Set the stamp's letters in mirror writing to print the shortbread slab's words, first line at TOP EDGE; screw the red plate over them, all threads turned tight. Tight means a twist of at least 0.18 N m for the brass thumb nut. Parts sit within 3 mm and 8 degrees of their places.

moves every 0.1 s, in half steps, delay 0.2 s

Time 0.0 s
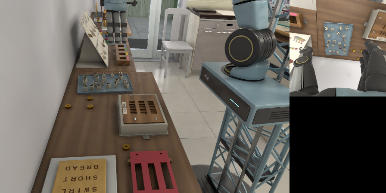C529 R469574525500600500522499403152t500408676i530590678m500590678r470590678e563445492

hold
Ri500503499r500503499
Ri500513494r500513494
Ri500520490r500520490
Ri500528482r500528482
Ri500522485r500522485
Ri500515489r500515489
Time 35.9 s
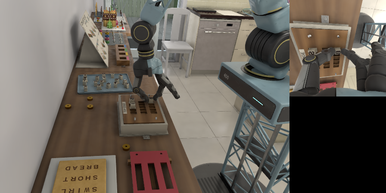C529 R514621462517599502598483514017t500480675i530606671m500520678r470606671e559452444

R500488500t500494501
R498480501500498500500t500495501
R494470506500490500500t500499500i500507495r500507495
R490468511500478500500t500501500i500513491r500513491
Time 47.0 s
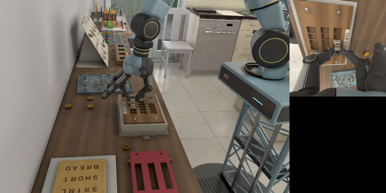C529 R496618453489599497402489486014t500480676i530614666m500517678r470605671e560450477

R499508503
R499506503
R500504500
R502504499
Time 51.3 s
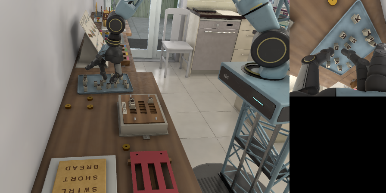C529 R464625510487599509420484558021t500476676i530619662m500521678r470624657e545465494

R501524502
R501520502
R500514500
hold
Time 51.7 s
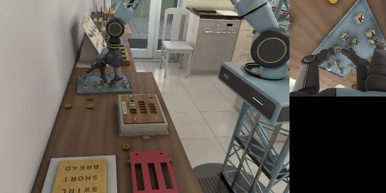C529 R464629510488599509420485559021t500476676i530619662m500521678r470624657e542468494

hold
hold
Rt500504500m500497500
Rt500502499m500498499
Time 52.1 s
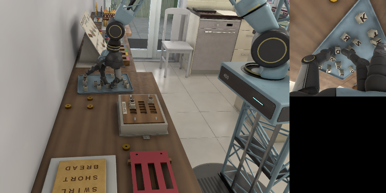C529 R464631510487599509420485559021t500476676i530619662m500521678r470624657e541469494

R500500500t500504499i500503498m500494499r500497503
Rt500502500i500506494m500498500r500500499
Rt500501500i500506495r500500499
Rt500503499i500501499m500497499r500498501
R500494500i500492506r500494505
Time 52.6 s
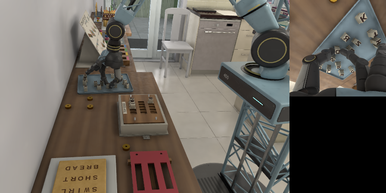C529 R464631510487599509420485559015t500480676i530621660m500517678r470622659e541469494

R500486500t500504499i500493506m500495498r500494505
R504462495i500492506r500493505
R509436488500504500500i500492506r500493505
R524422469500510500500r500494505
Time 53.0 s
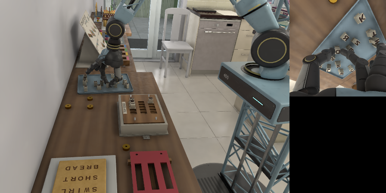C529 R464629510487599509420485559013t500481675i530617663m500517677r470618662e541468494

R542428446500518500500i500493504r500495504
R560450422500526500500r500494504
R572474406500532500500i500496502r500494504
R577494400502534499500e533466419
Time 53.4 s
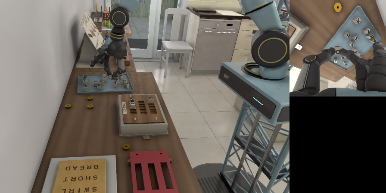C529 R470615502488599510426484566013t500481675i530608669m500517677r470611667e551458487

R579500399501534497500e531472423
R576502401499532498500e530476426
R574502402499532498500e532480429
R573502405499532498500e532484434
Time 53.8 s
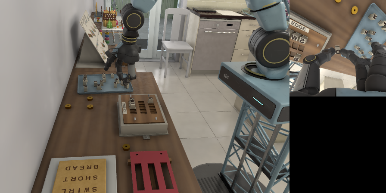C529 R488613479491599513447484583013t500481675i530606670m500517677r470606671e561449466

R573500405499532498500e534484440
R574500406501530497500e534486444
R573500405501532497500
R573502405499532498500
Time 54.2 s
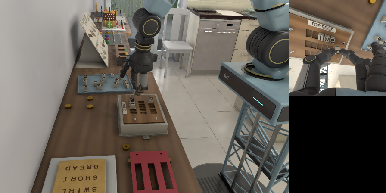C529 R501613461494599515465484592013t500481675i530606670m500517677r470606671e566446456

R562504421499526498500
R545506443499518498500
R523508468499510498500
R509508488499504498500
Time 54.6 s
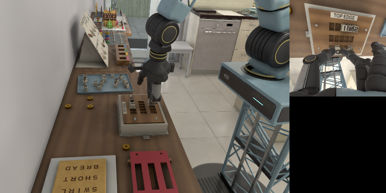C529 R515613444497599516484483597013t500481675i530606670m500517677r470606671e573444445

R503504498
hold
hold
hold
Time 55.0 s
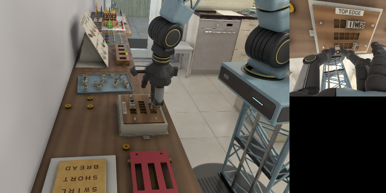C529 R517614441498599516487484598013t500481675i530606670m500517677r470606671e573445442

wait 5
R500510500
R500518500500502500500
R499520498
R499516498
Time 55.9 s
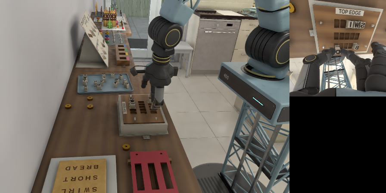C529 R517615441498599516487484598013t500481675i530606670m500517677r470606671e573445442

R500512500
R501510502
R501506502
R501506502
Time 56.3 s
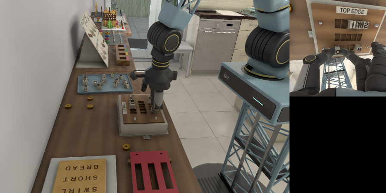C529 R517619441499599516487484598013t500481675i530606670m500517677r470606671e569447440

hold
R500504500
hold
hold
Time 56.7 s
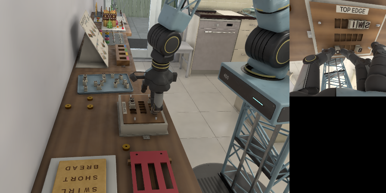C529 R517620441499599516488484598013t500481675i530606670m500517677r470606671e568447440

hold
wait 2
R500504500t500501500m500498500
R500506500t500501500m500499500
Rt500499500m500501500
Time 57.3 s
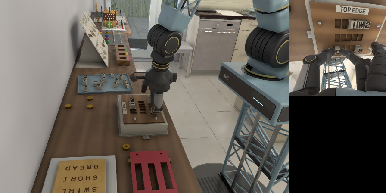C529 R517620441499599516488484598013t500481675i530606670m500517677r470606671e568447440

hold
R502504499t500498500m500501499
R501502497t500497500
hold
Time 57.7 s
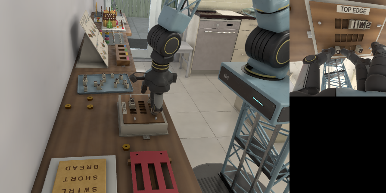C529 R517621441499599516488484598015t500481675i530606670m500519678r470606671e568448440

R500498500t500496501
R501488502t500496501
R499476503500498500500i500501499r500501499
R494466513500492500500i500510494m500501501r500510494
